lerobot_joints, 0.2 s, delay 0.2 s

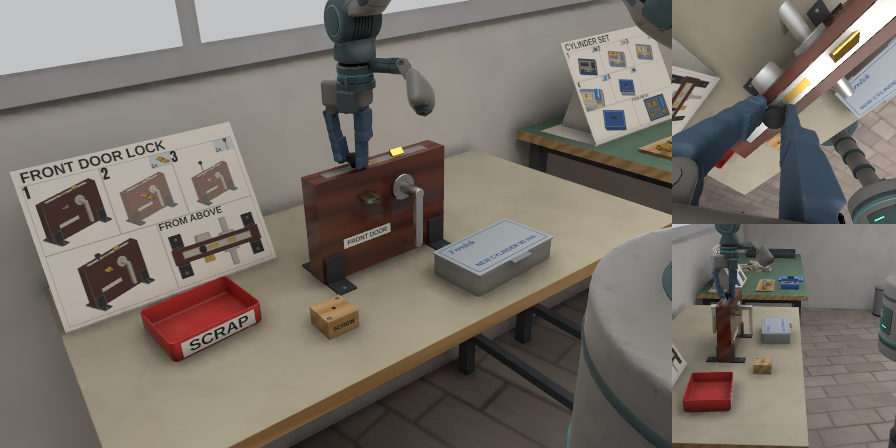R joints 2 57 68 1 55 -123, 725 -20 1005, 0 1 -100, -86 -51 -1, 23. Torso joints 326. Camera -143 516 1379, 79 -43 -44, -51 -86 -7
{"j1.pos": 1.9, "j2.pos": 57.0, "j3.pos": 68.1, "j4.pos": 1.0, "j5.pos": 54.8, "j6.pos": -123.3, "grip.pos": 26, "t1.pos": 326.3}

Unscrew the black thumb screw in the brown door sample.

{"j1.pos": 2.1, "j2.pos": 58.3, "j3.pos": 65.6, "j4.pos": 0.2, "j5.pos": 56.2, "j6.pos": -168.2, "grip.pos": 0, "t1.pos": 326.3}
